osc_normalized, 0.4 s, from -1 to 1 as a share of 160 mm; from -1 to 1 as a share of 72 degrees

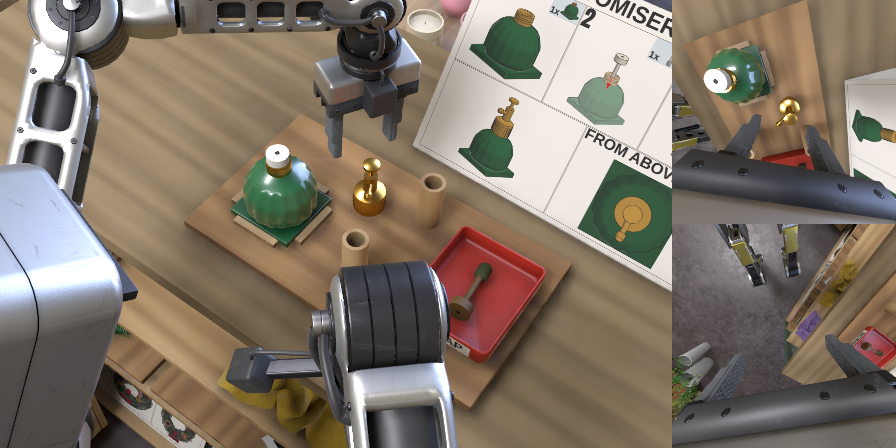R 341 19 261, 0 0 -100, 0 100 0, 110. L 419 464 146, -1 0 -100, 97 26 -1, 62. Camera 267 -225 883, 11 60 -79, 99 -16 1

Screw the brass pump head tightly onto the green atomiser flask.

[0.000, 0.000, 0.000, 0.000, 0.000, 0.000, -1.00, 0.067, -0.006, -0.013, -0.004, -0.002, 0.048, -0.13]
